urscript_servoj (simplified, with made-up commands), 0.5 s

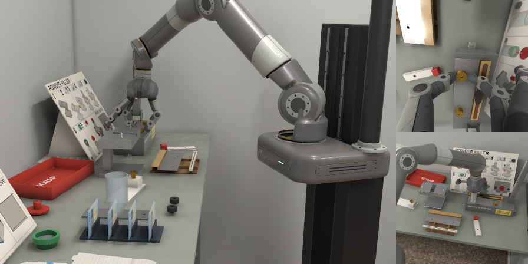R joints 40 39 -25 85 1 69 -68, 410 -524 99, 5 -2 -100, 93 -36 5, 26, tips 0 -26 176, 30 116 164, 0 23 177, -30 117 164. Torso joints 691. Base. Camera 819 1273 493, -32 -92 -22, -94 33 2
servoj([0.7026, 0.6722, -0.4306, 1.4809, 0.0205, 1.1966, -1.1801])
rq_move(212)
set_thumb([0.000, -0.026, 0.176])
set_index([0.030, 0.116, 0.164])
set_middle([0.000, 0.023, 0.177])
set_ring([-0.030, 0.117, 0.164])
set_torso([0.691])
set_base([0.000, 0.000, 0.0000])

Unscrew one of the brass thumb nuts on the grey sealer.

servoj([0.7374, 0.6709, -0.3858, 1.4745, -0.0017, 1.2006, -1.4016])
rq_move(253)
set_thumb([0.000, 0.000, 0.165])
set_index([0.030, 0.107, 0.170])
set_middle([0.000, -0.014, 0.160])
set_ring([-0.030, 0.110, 0.169])
